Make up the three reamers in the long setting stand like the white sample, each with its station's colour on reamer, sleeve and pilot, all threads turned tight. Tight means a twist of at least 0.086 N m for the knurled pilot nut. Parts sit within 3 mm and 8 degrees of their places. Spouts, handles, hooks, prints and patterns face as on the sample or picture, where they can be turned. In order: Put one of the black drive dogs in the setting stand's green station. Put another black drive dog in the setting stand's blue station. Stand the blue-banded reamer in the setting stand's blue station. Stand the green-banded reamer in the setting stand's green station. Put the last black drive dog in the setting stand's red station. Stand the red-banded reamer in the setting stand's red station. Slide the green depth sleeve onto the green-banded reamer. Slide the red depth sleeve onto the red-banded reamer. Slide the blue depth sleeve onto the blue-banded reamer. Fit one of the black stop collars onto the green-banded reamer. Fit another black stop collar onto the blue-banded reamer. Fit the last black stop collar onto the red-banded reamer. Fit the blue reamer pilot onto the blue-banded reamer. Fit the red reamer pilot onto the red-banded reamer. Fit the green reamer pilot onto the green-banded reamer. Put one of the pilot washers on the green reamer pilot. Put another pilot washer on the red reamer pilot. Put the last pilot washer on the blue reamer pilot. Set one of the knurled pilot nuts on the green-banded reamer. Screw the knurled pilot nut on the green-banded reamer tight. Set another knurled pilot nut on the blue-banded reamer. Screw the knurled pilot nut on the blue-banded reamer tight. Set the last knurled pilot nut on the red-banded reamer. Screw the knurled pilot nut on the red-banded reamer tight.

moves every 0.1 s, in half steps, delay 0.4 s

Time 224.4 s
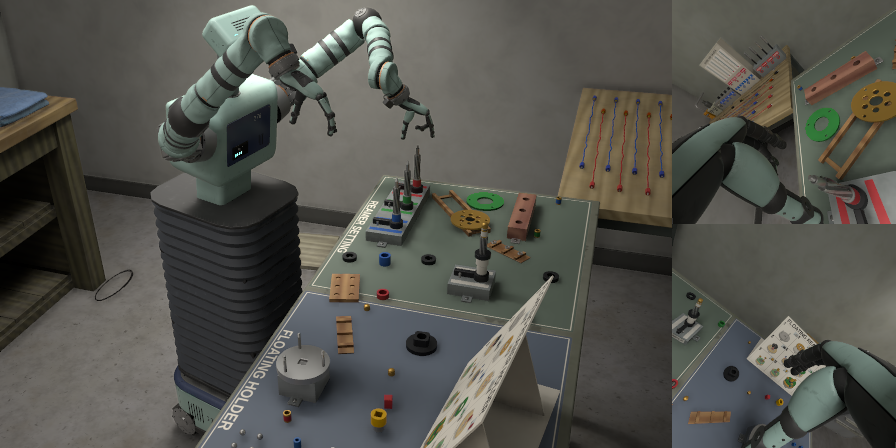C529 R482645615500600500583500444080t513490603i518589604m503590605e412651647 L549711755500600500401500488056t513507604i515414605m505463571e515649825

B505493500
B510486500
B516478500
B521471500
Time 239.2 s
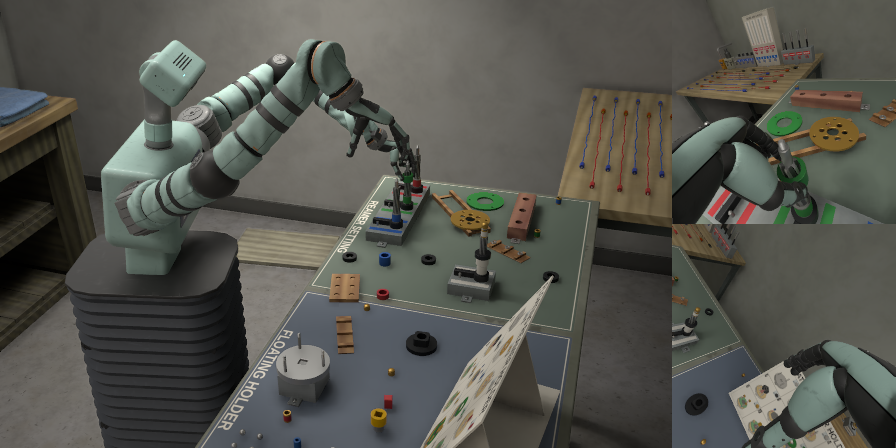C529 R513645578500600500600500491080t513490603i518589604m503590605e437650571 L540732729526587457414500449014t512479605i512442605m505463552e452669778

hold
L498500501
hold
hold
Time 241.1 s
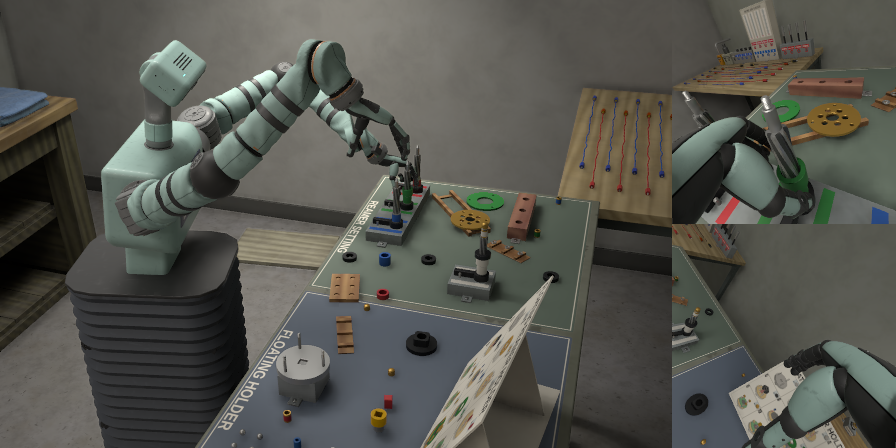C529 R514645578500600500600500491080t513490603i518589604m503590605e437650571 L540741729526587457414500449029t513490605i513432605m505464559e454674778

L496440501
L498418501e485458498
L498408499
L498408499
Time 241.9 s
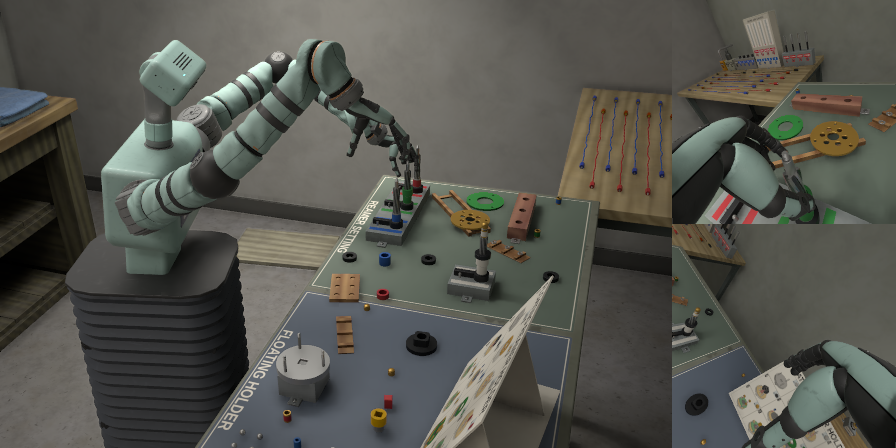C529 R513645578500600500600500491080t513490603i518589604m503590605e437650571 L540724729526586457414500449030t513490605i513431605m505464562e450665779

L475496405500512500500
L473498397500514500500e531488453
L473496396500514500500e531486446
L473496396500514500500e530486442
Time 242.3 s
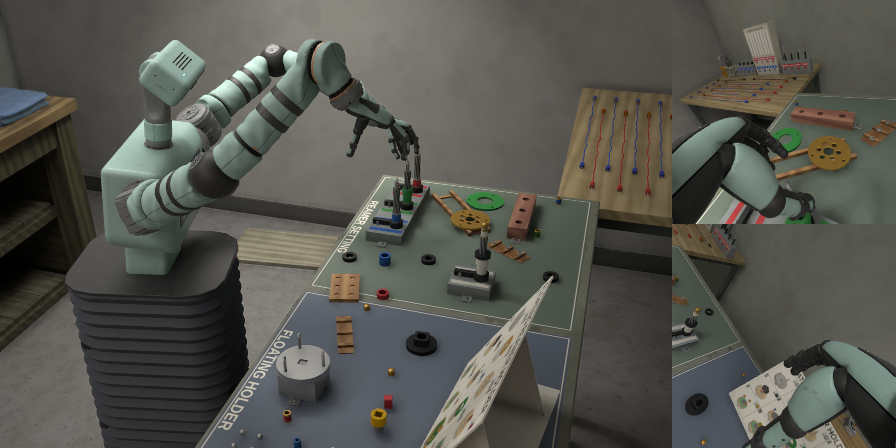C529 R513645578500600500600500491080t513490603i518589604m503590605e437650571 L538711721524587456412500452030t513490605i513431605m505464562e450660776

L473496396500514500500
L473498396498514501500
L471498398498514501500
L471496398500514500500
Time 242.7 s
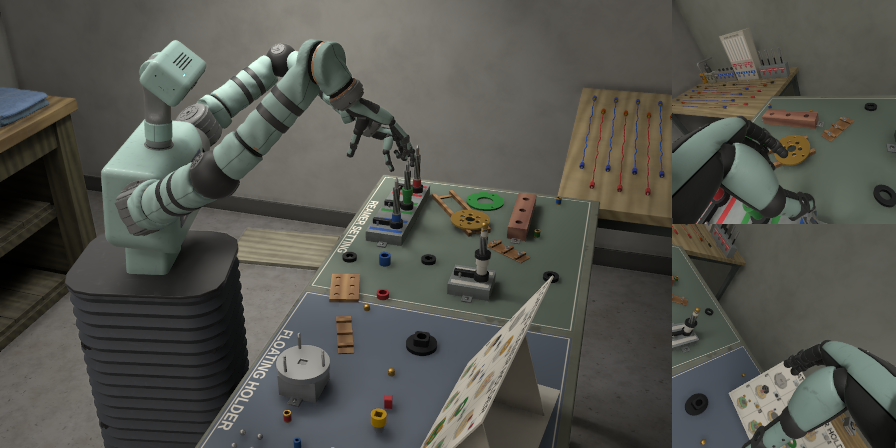C529 R514645577500600500600500491080t513490603i518589604m503590605e437650571 L533711699520587454408500461030t513490605i513431605m505464562e456657765

L473496397500514500500
L473496396498514499500
L473498397498514499500e517502421
L474504399500514500500
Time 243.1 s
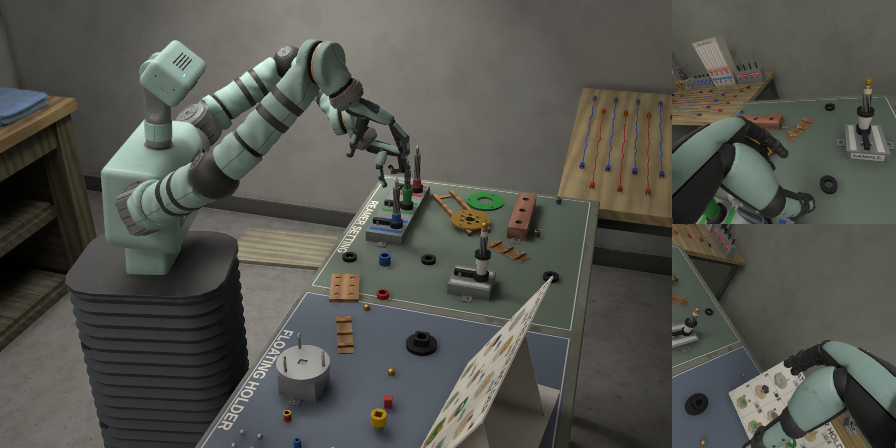C529 R514645577500600500600500491080t513490603i518589604m503590605e437650571 L527711676514587452404500471030t513490605i513431605m505464562e462656751

L474530408500514500500
L477558419498512499500
L486582448
L494598477500504500500
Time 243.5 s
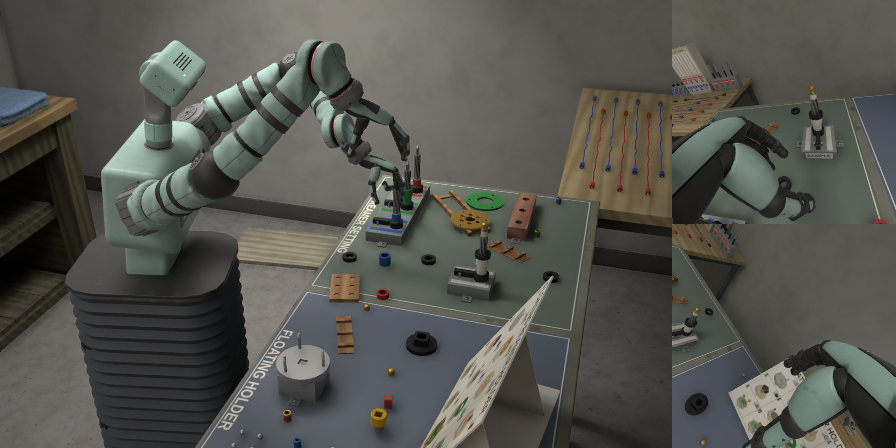C529 R514645577500600500600500491080t513490603i518589604m503590605e437650571 L522711652509587451402500481030t513490605i513431605m505464562e466656734

L497604497500502500500e519564478
L497600505e515562488
L497576505e512556491
L497546503e506536492
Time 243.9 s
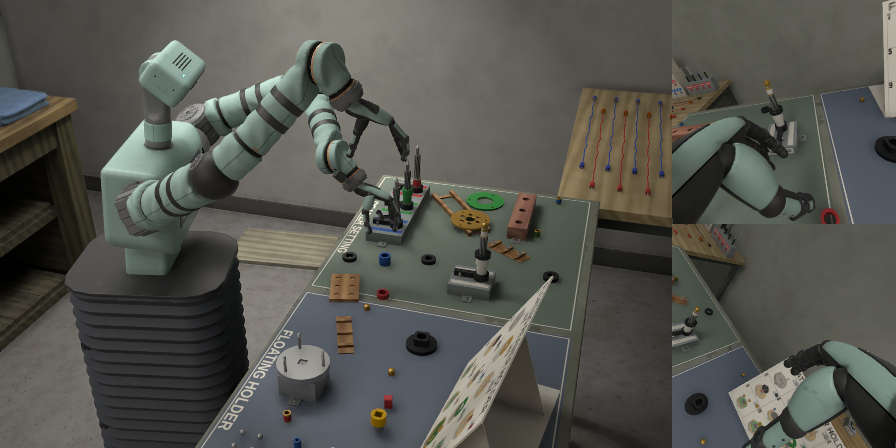C529 R513645577500600500600500491080t513490603i518589604m503590605e437650571 L518726637506587451401500488030t513490605i513431605m505464562e470667723

L494524502
hold
hold
hold
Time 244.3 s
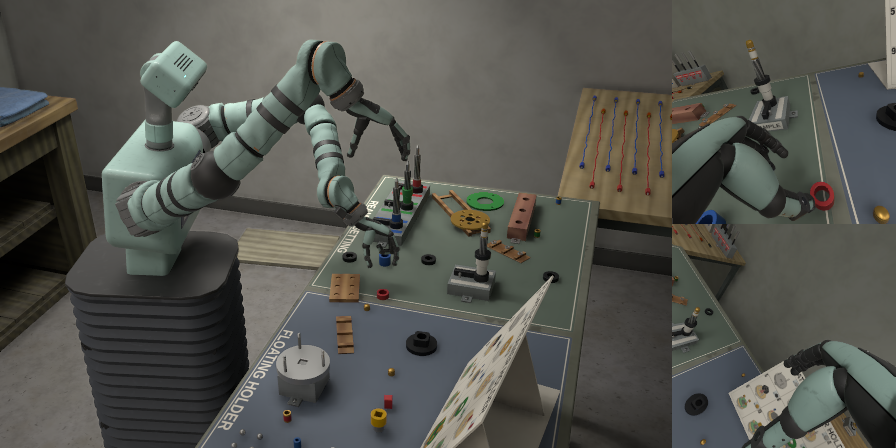C529 R514645577500600500600500491080t513490603i518589604m503590605e437650571 L518744637506587451401500489030t513490605i513431605m505464562e472676721

hold
hold
L499496504
hold
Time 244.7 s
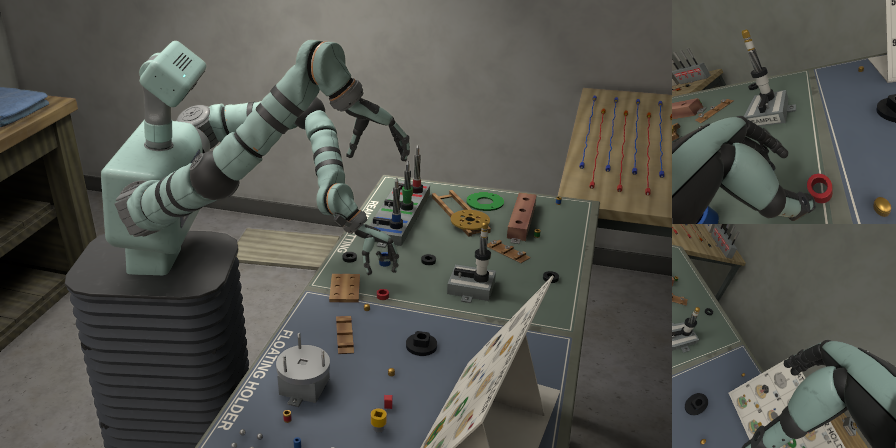C529 R513645577500600500600500491080t513490603i518589604m503590605e437650571 L518747637506587451401500489030t513490605i513431605m505464562e473678721

hold
hold
L497508497t500499500i500501500
L496520491t500495500i500505500m500500499
L496528485t500498500i500502500m500499500
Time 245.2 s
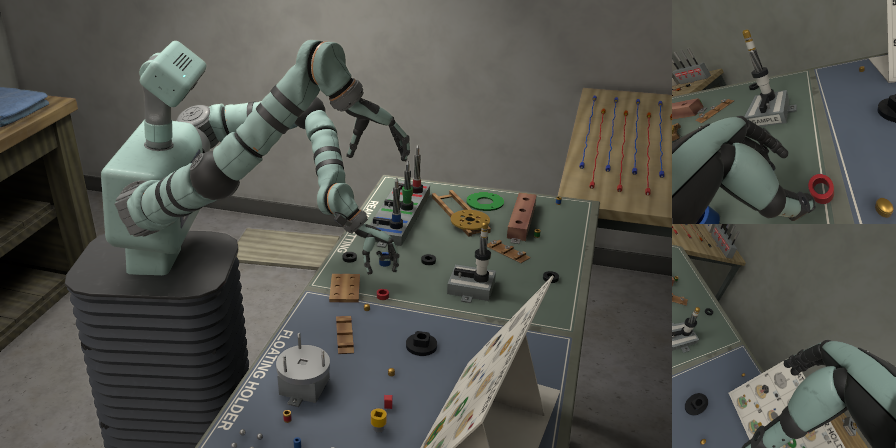C529 R513645577500600500600500491080t513490603i518589604m503590605e437651571 L518747637506587451401500489030t513490605i513431605m505464562e473678721

L495532483t500498500i500502500m500499500
L498530484t500494499i500506499m500500499
L498526486t500499500i500502500m500501500
L497520488t500495499i500505499m500501499
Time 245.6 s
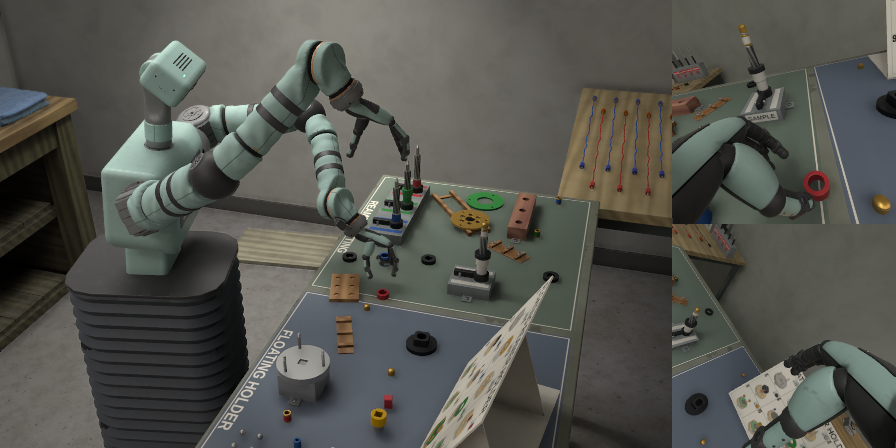C529 R513645577500600500600500491080t513490603i518589604m503590605e437651571 L518752635506587451401500489026t513488605i513434605m505463562e473681718

L498512494t500501500i500498500m500500501
L499504498
hold
hold
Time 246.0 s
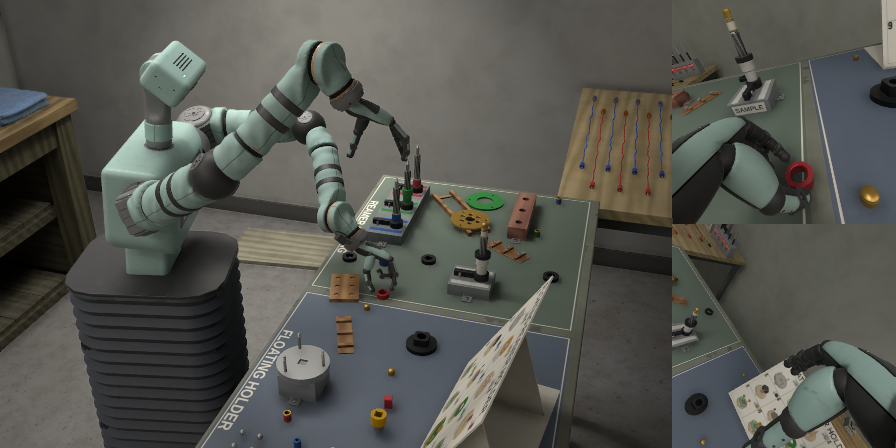C529 R514645577500600500600500491080t513490603i518589604m503590605e437650571 L518758631506587451401500489022t513485604i513438605m505464562e473687714

L497498503t500497500i500502500
Lt500495500i500504500
hold
Lt500496500i500504500
Lt500497500i500503500
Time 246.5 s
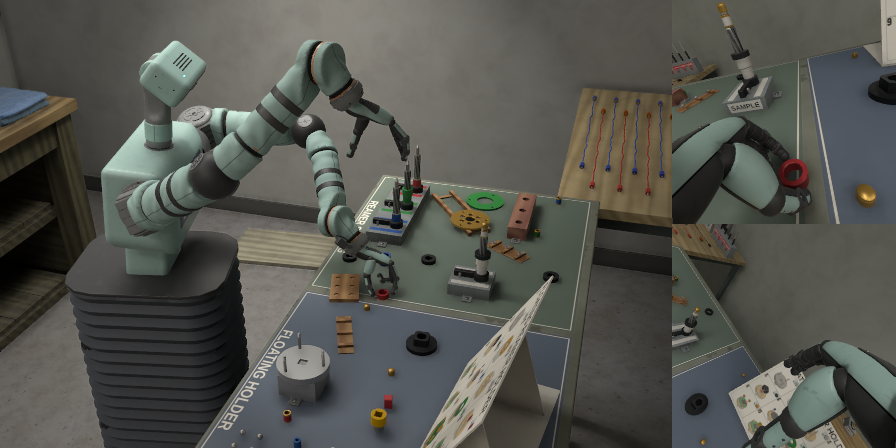C529 R513645577500600500600500491080t513490603i518589604m503590605e437650571 L518759630506587451401500488023t513485604i513436605m505463562e473688714

Lt500497500i500503500
Lt500499500i500501500
Lt500495499i500505499m500500499
Lt501491498i501509498m500500497
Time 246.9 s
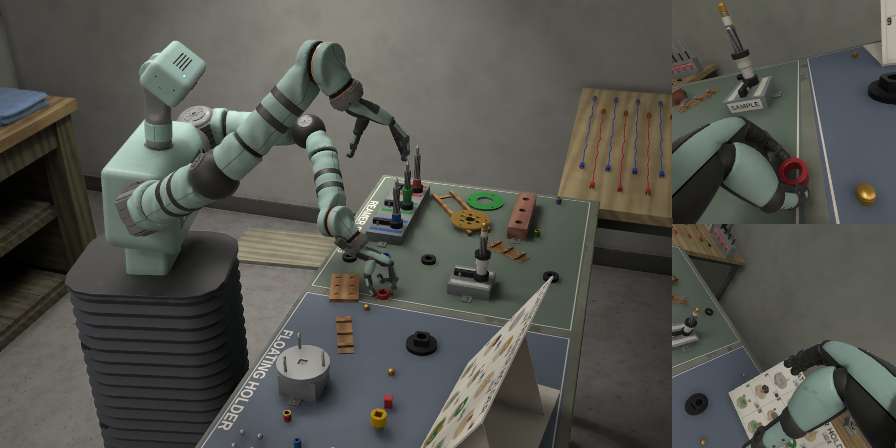C529 R513645577500600500600500491080t513490603i518589604m503590605e437651571 L518759630506587451401500488016t513481604i513440605m505463562e473688714

hold
Lt500490498i501510498m500500497
Lm500500497
hold
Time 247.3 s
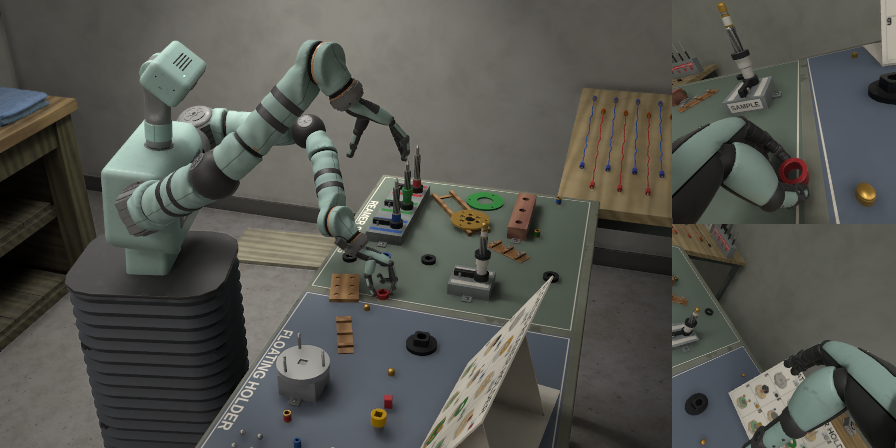C529 R513645577500600500600500491080t513490603i518589604m503590605e437650571 L518759630506587451401500489016t513480604i513441605m505463562e473688714

Lt501490498m500500497
hold
L499494502
L499480502m500500498
L497462503e498474501
L497438503e497456503
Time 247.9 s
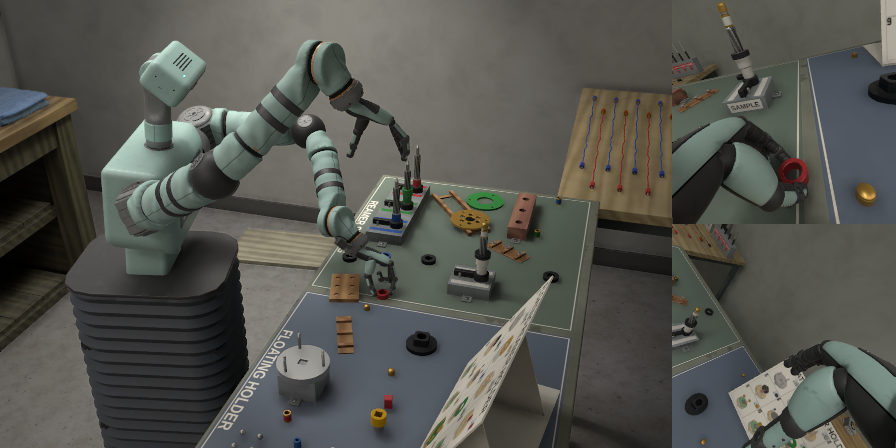C529 R513645577500600500600500491080t513490603i518589604m503590605e437650571 L518759630506587451401500489014t513479604i513442605m505463557e473688714

L499418502m500499498e495446505
L496410501e492442508
L496406501
L499406502
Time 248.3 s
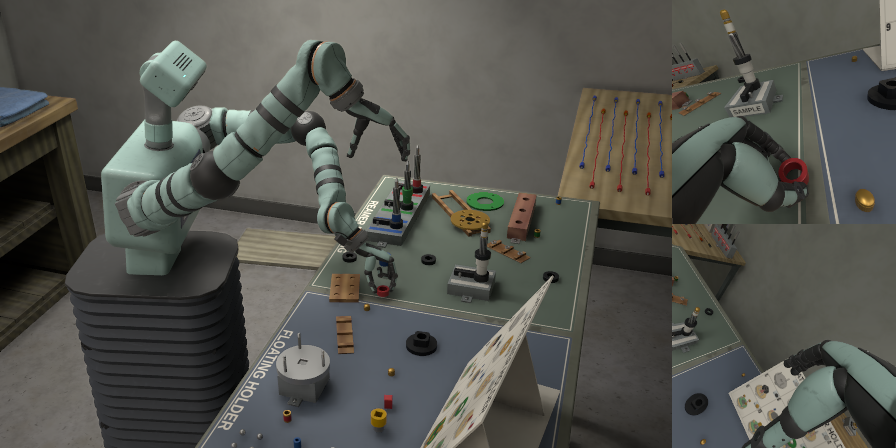C529 R514645577500600500600500491080t513490603i518589604m503590605e437650571 L518754630506587451401500488014t513479604i513442605m505463554e472682714

L499408502
L499406504
L498408509
L504412530e485456531
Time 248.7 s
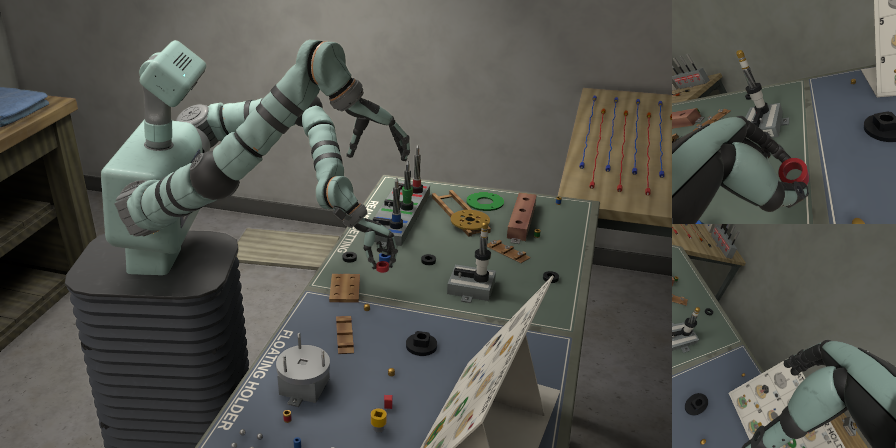C529 R513645577500600500600500491080t513490603i518589604m503590605e437650571 L518737630506587451401500488014t513479604i513442605m505462553e471672716

L513422557e488462551
L520446584e492476572
L523472602
L525490609
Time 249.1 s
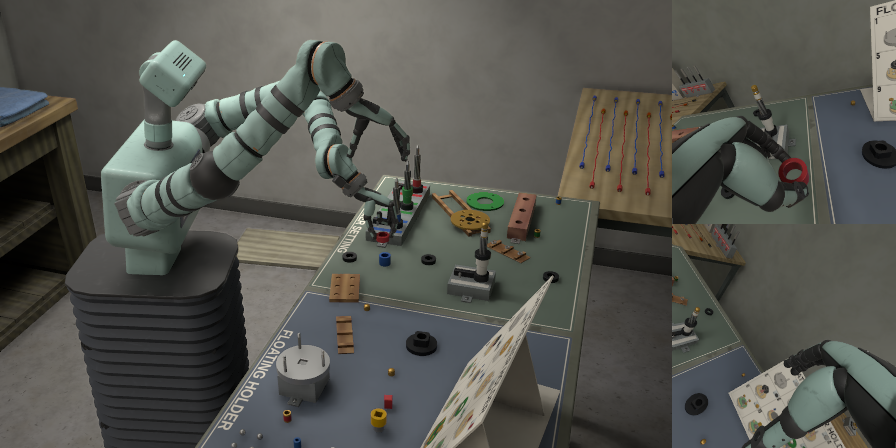C529 R513645577500600500600500491080t513490603i518589604m503590605e437650571 L518715632506587451401500488014t513479604i513442605m505462553e467659721

L526496607
L526498605
L524498605
L524496605
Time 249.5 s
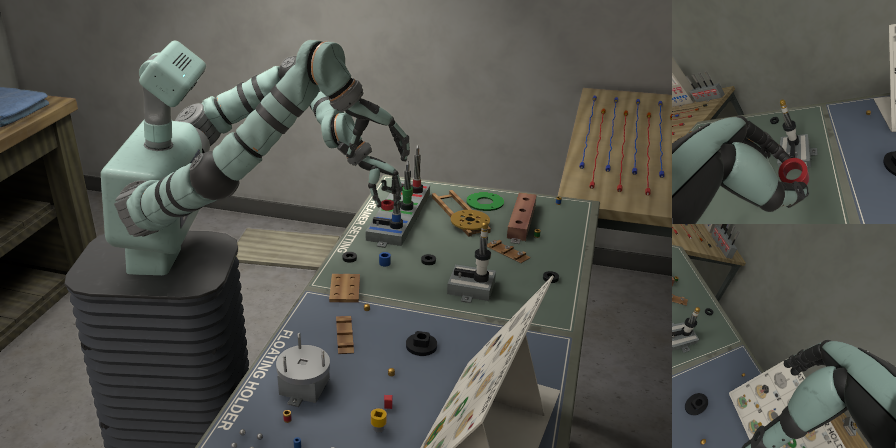C529 R513645577500600500600500491080t513490603i518589604m503590605e437651571 L522706647506587450401500488014t513479604i513442605m505462553e466656734

L526498607e478514566
L526498607
L524498605
L524498605
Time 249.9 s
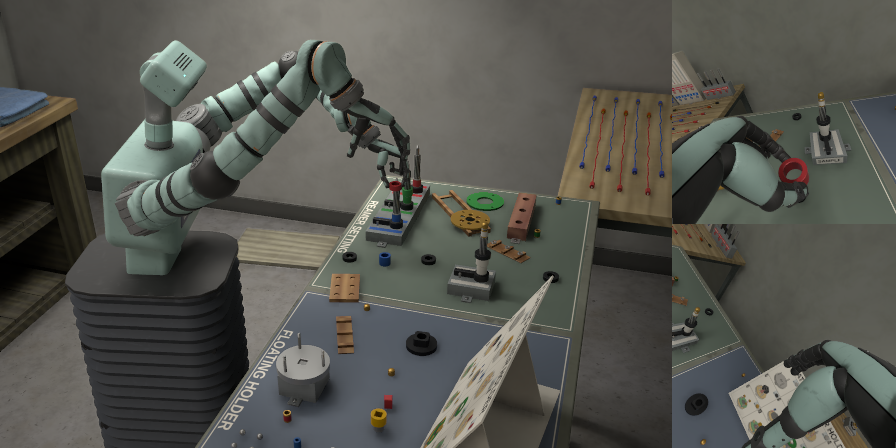C529 R514645577500600500600500491080t513490603i518589604m503590605e437651571 L529706674506587450401500489014t513479604i513442605m505462553e461659758

L526496605
L526496605
L526496605
L524498605
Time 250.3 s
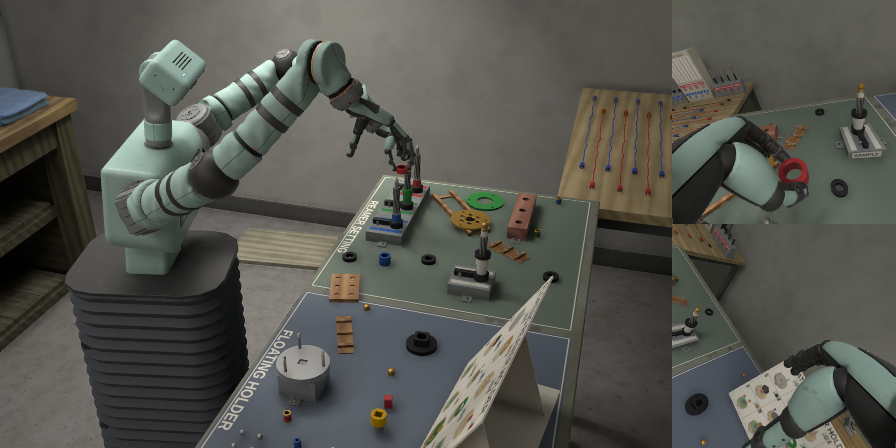C529 R513645578500600500600500491080t513490603i518589604m503590605e437650571 L534706697506587450401500489014t513479604i513442605m505462553e455663771

L524498605
L525496603e493518514
L525496603t500490498e500520508
L524498597e507522502
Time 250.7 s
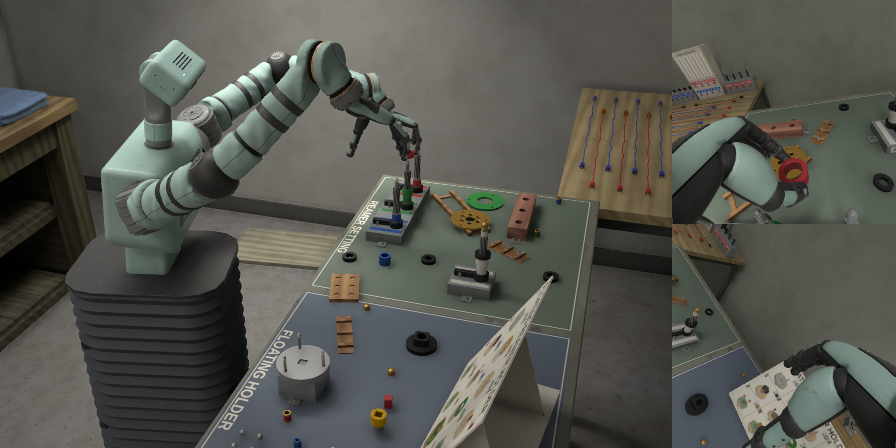C529 R514645578500600500600500491080t513490603i518589604m503590605e437650571 L541706720506587450401500489014t513479604i513442605m505462553e450668780

L521502589e510520497
L514520562
L504538532
L499528511
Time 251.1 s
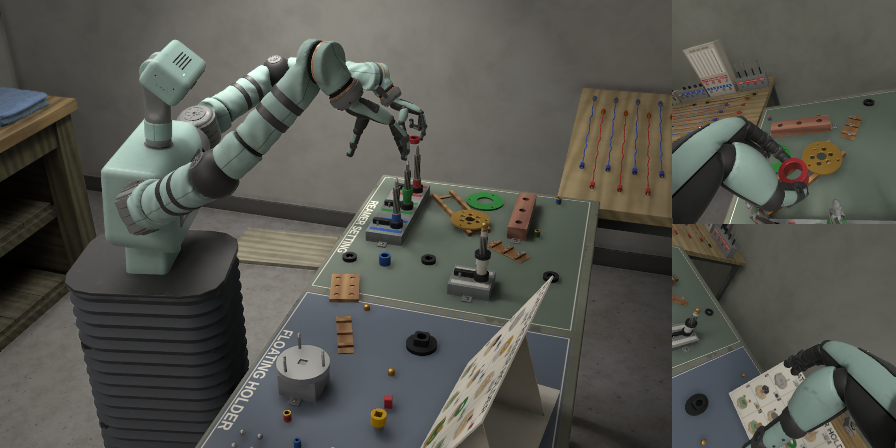C529 R513645578500600500600500491080t513490603i518589604m503590605e437651571 L546706743505587450401500489014t513479604i513442605m505462553e449672783

L498508501
hold
hold
hold
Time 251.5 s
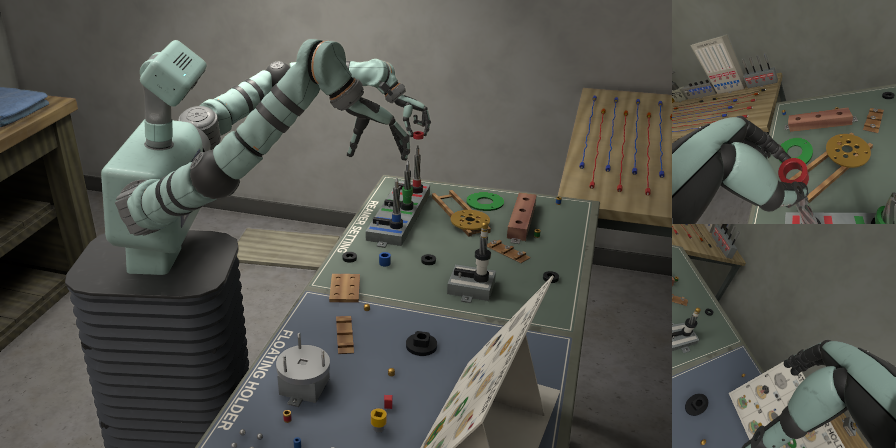C529 R514645578500600500600500491080t513490603i518589604m503590605e437651571 L549712755505587450401500489014t512479604i513442605m505462553e450676783

hold
L497496497
L497496495
hold
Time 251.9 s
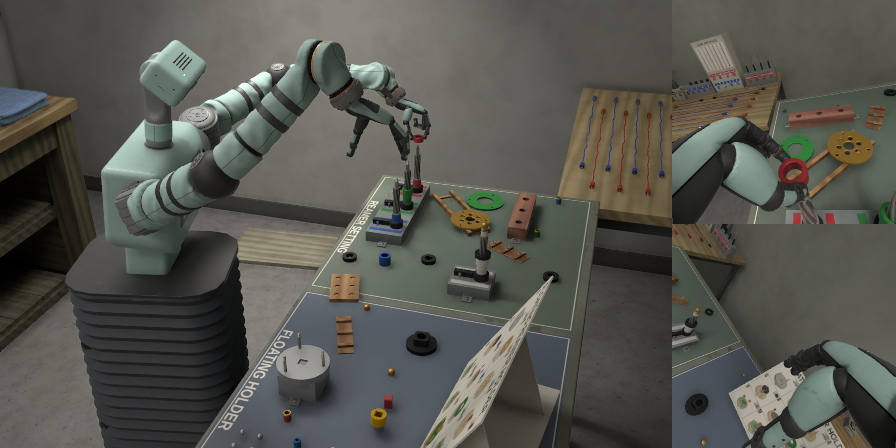C529 R513645578500600500600500491080t513490603i518589604m503590605e437650571 L549712755506587451401500488014t512479604i513442605m505462553e450676783

hold
L496496499
hold
L496498499
L496504499
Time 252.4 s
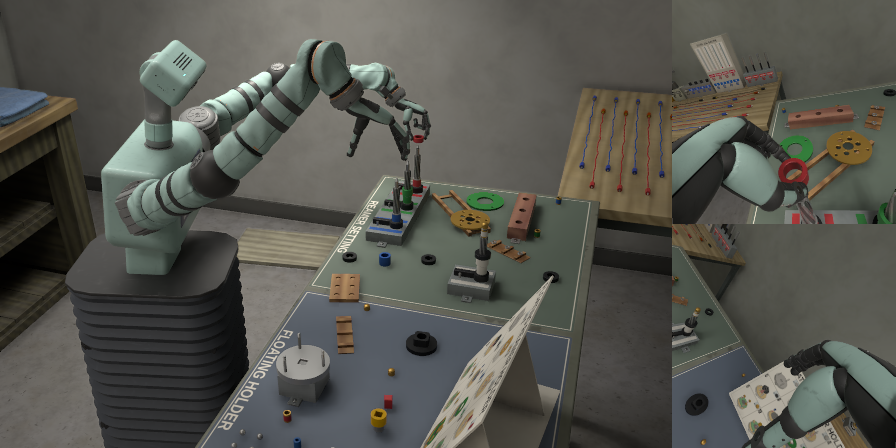C529 R514645578500600500600500491080t513490603i518589604m503590605e437650571 L549712755506587451401500489014t512479604i513442605m505462553e450676783

L496510501
L496512501
L496512499
L496516499
L496520499
L498524499
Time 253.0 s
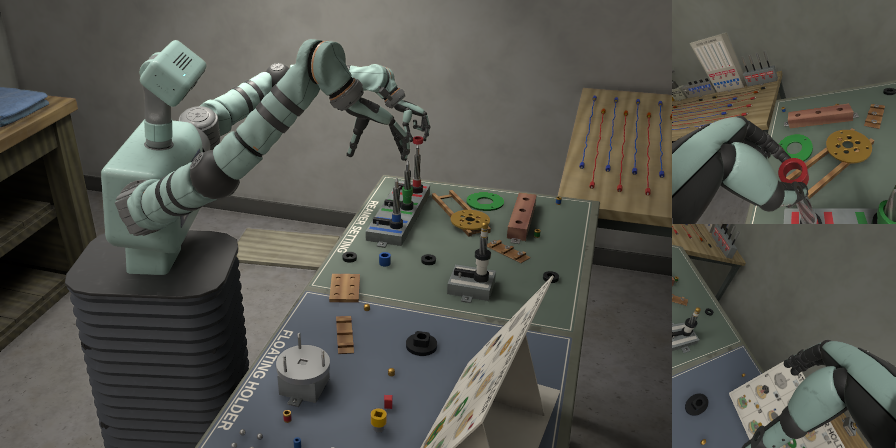C529 R514645578500600500600500491080t513490603i518589604m503590605e437650571 L549714755506587451401500488014t512479604i513442605m505462553e449677784

L498524499
L498520499
L498520499
L496524499
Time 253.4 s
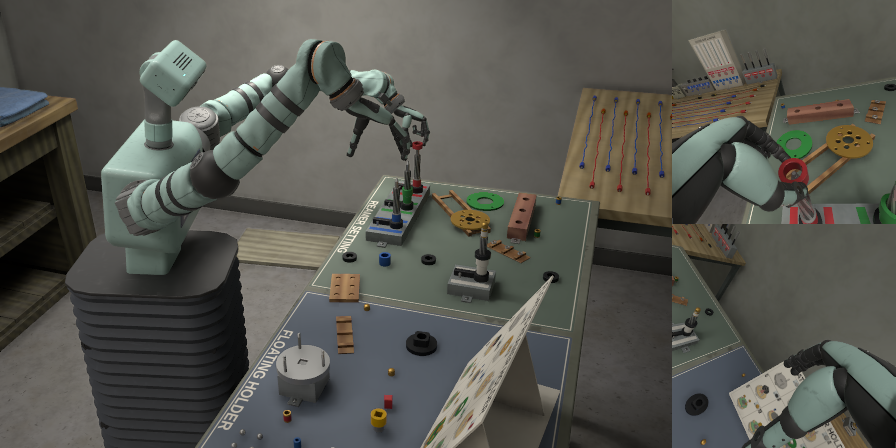C529 R514645578500600500600500491080t513490603i518589604m503590605e437650571 L549718755506587451401500488014t512479604i513442605m505462553e449679784

L496530501
L498540501
L498548499
L498552499
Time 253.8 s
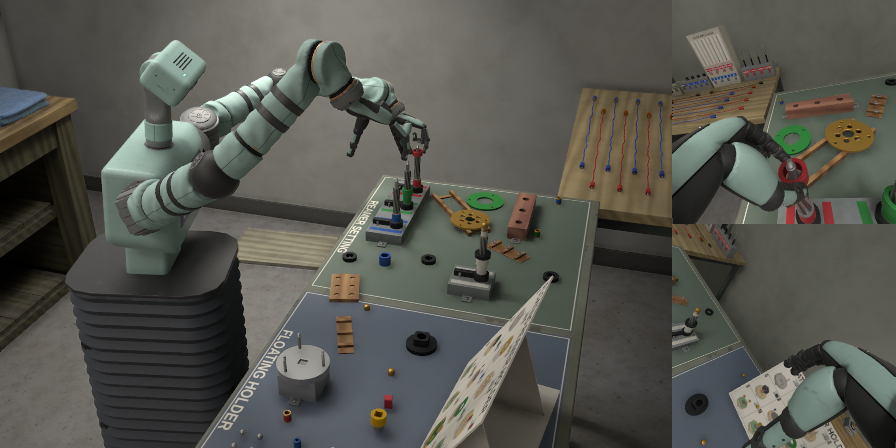C529 R514645578500600500600500491080t513490603i518589604m503590605e437650571 L549724755506587450401500489014t512479604i513442605m505462553e450682785

L498546499
L496532499e507514494
L496518499e507506494
hold
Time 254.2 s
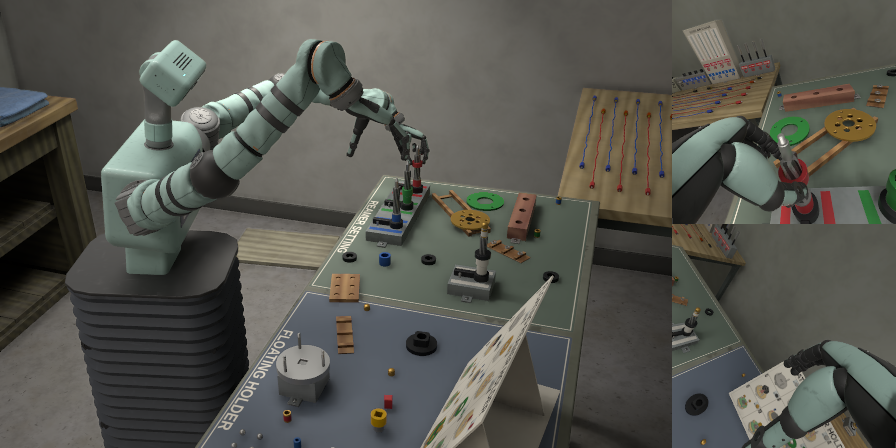C529 R514645578500600500600500491080t513490603i518589604m503590605e437650571 L549735755505587450401500489014t512479604i513442605m505462553e450687785

hold
hold
hold
Lt500495499i501506499
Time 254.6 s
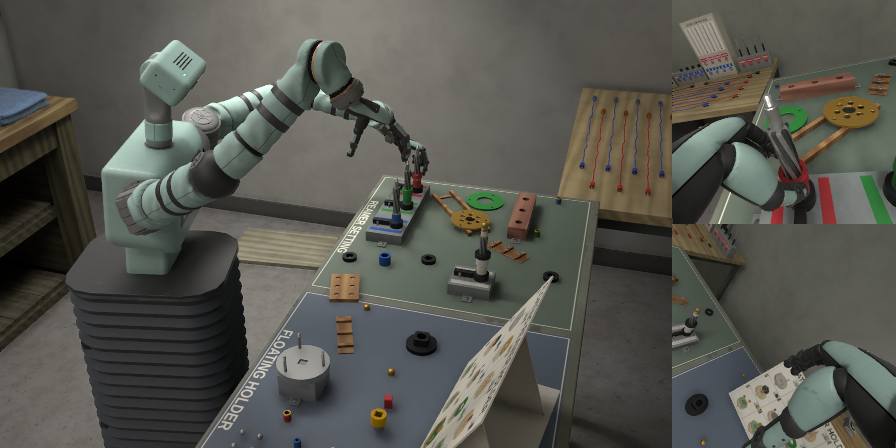C529 R514645578500600500600500491080t513490603i518589604m503590605e437651571 L549741755506587450401500488014t513479604i513442605m505462553e451689784

Lt500499500i500501500
Lt500501500i500499500
Lt500502500i500498500
Lt500502500i500498500
Lt500503500i500497500
Lt500508500i500492500m500501503
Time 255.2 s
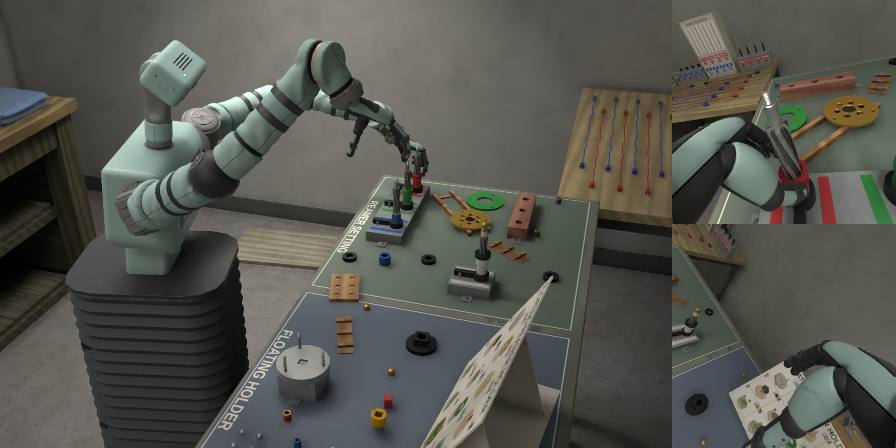C529 R513645578500600500600500491080t513490603i518589604m503590605e437651571 L549741755506587450401500489016t512480605i513440605m505462553e451688784

Lt500508500i500493500m500501506
Lm500501507
Lm500500506
Lm500500504
hold
L498490499
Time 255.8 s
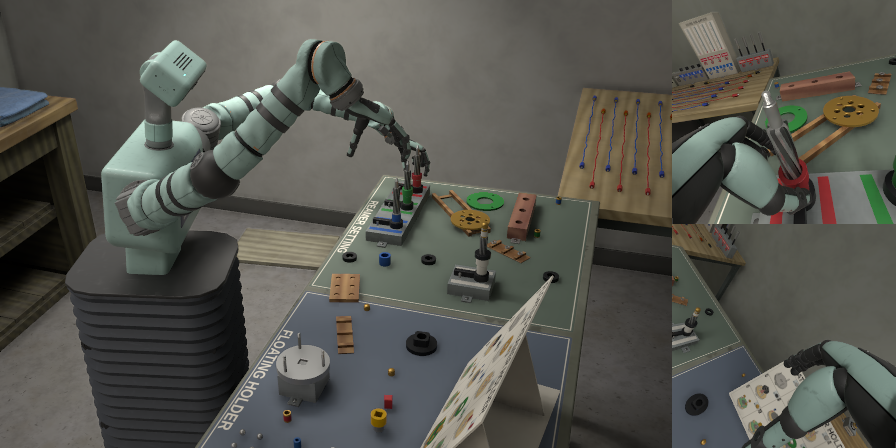C529 R514645578500600500600500491080t513490603i518589604m503590605e437651571 L549741755506587450401500489026t512487605i513434605m505463555e451688784

L498478499m500500501
L498458499
L498434499
L496418499
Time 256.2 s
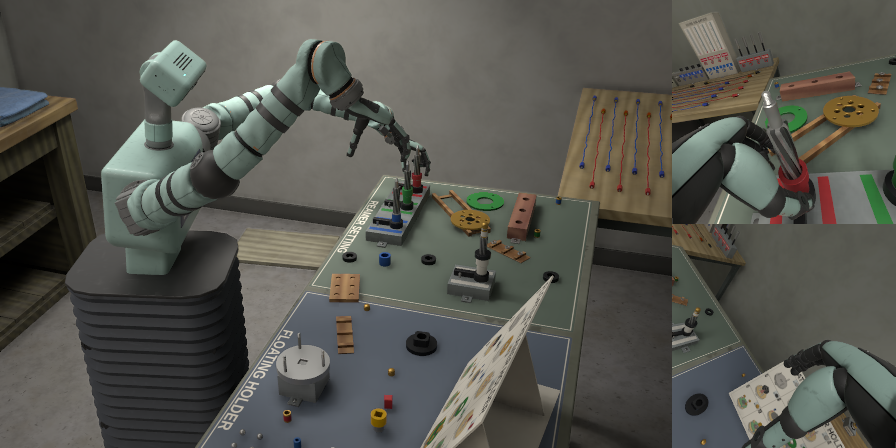C529 R514645578500600500600500491080t513490603i518589604m503590605e437651571 L549741755506587450401500488029t512489605i513432605m505463562e451688784

L496412499
L498414499
L497422497
L492440484
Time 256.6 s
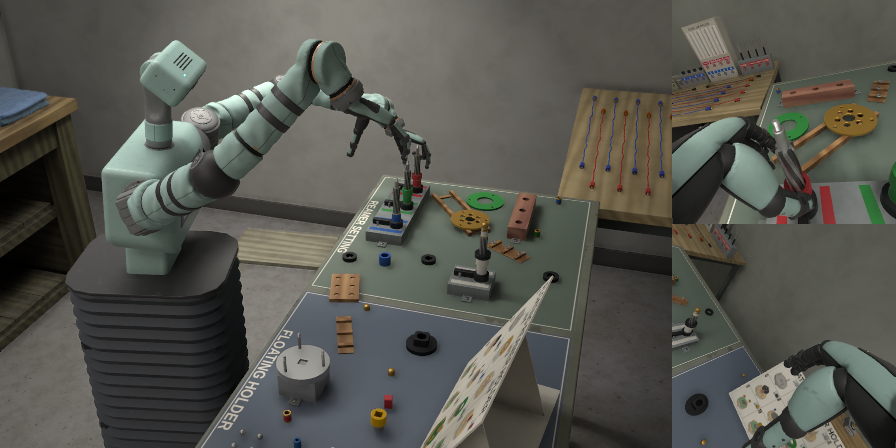C529 R514645578500600500600500491080t513490603i518589604m503590605e437650571 L549731755506587451401500488029t512489605i513432605m505464562e450683785

L484464461e498474494
L475482436
L468492417
L465494406
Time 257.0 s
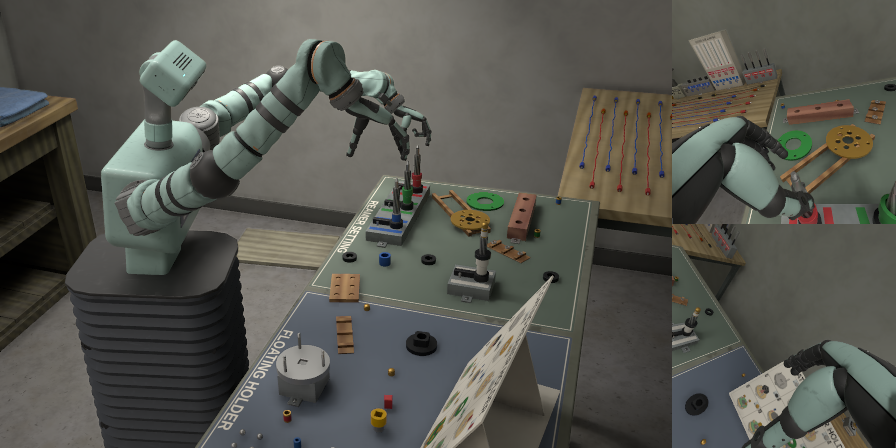C529 R513645578500600500600500491080t513490603i518589604m503590605e437651571 L548714754506587451401500488029t512489605i513432605m505463562e449677784

L462496402
L462498402
L462498402e514474476
L464498402
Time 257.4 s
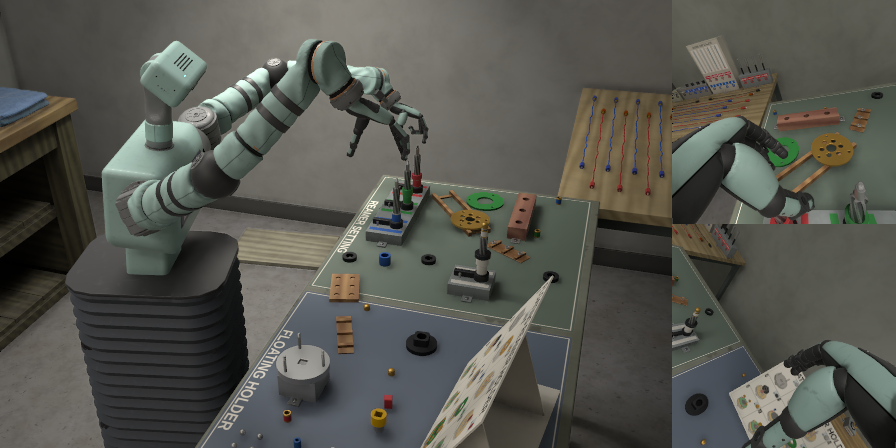C529 R513645578500600500600500491080t513490603i518589604m503590605e437651571 L543711740506587451401500488029t512489605i513432605m505463562e447671784

L462496402
L462496402
L464496404
L464500404
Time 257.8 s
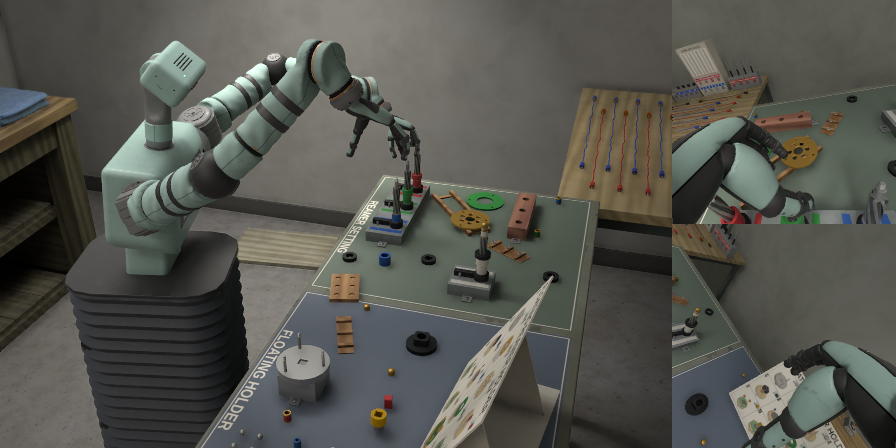C529 R514645578500600500600500491080t513490603i518589604m503590605e437650571 L536711718506587451401500488029t512489605i513432605m505463562e449666779

L462502404
L464516410
L468544417
L475570436e537526451
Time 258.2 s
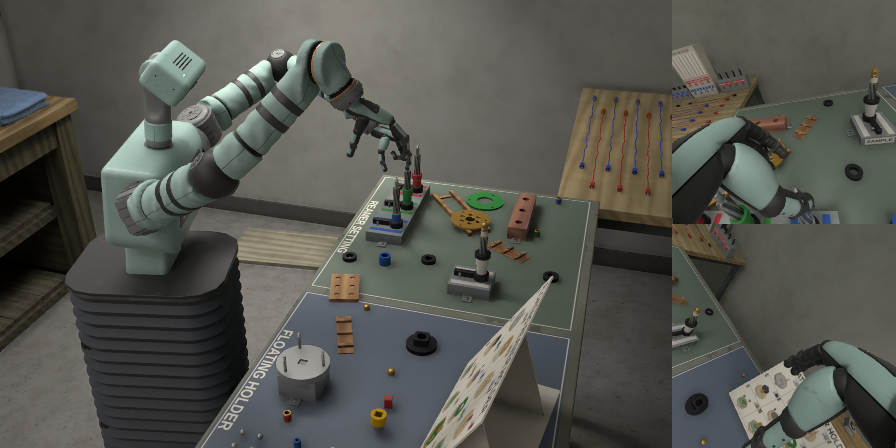C529 R513645578500600500600500491080t513490603i518589604m503590605e437650571 L529711697506587451401500488029t512489605i513432605m505463562e455663771

L485588465e532544471
L493594487e526556481
L496596499e522562490
L497586503e517562495
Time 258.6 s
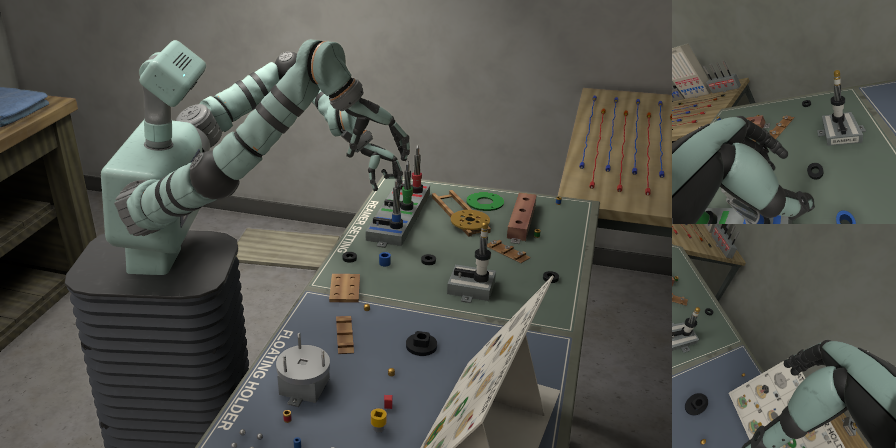C529 R513645577500600500600500491080t513490603i518589604m503590605e437651571 L522718677506587451401500488029t512489605i513432605m505463562e463664760

L499560502e513544493
L497534503
L497512503
hold
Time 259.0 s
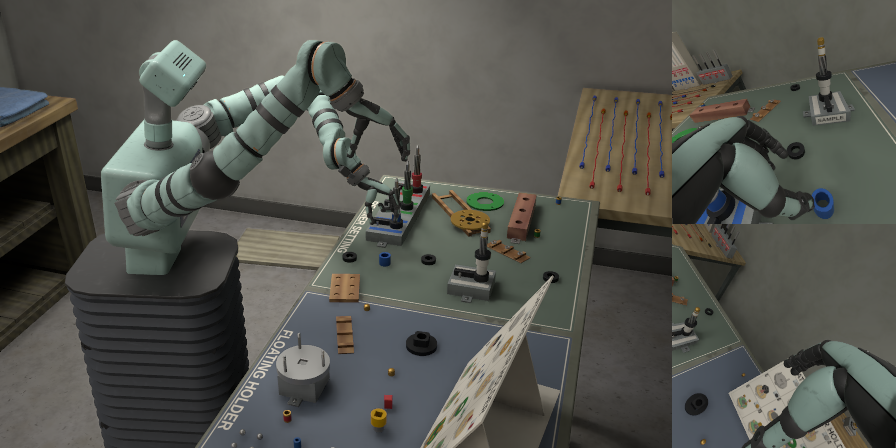C529 R514645577500600500600500491080t513490603i518589604m503590605e437650571 L521739674506587451401500489029t512489605i513432605m505463562e467677757

L498496501
hold
hold
hold
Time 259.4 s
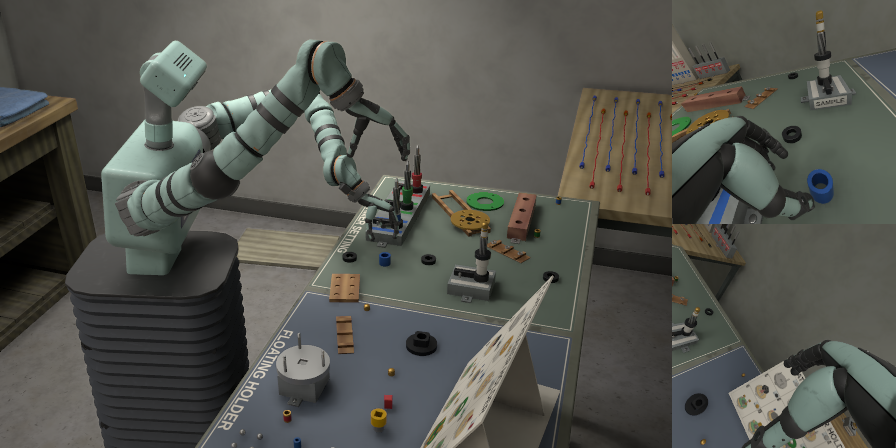C529 R513645577500600500600500491080t513490603i518589604m503590605e437650571 L521746674506587451401500489029t512489605i513432605m505463562e468680757

L499496502
L499496504
hold
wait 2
L497508495t500499500i500501500
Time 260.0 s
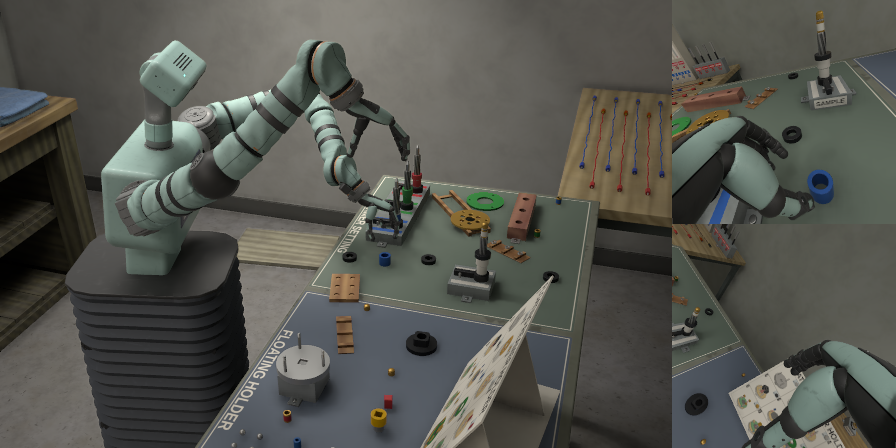C529 R514645577500600500600500491080t513490603i518589604m503590605e437651571 L521746674506587451401500489029t512489605i513432605m505463562e468680757

L497520488t501495500i501505500m500500499
L497528482t500498500i500502500m499500500
L497534480t500497500i500503500m499500500
L499532480t500493499i500507499m500500499
L500528484t500498500i500502500m501500500
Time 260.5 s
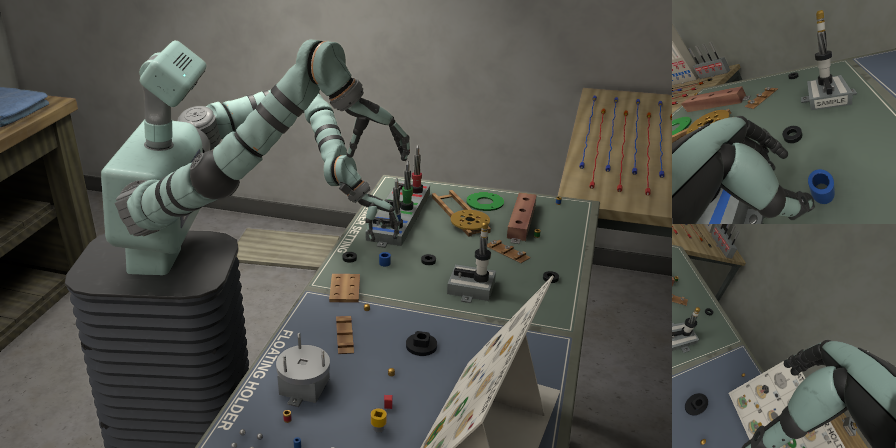C529 R513645577500600500600500491080t513490603i518589604m503590605e437651571 L521748674506587451401500489029t512489605i513432605m505463562e469682756

L499520488t500501500i500499500
L498512492m500500501
L497504497t500502500
hold
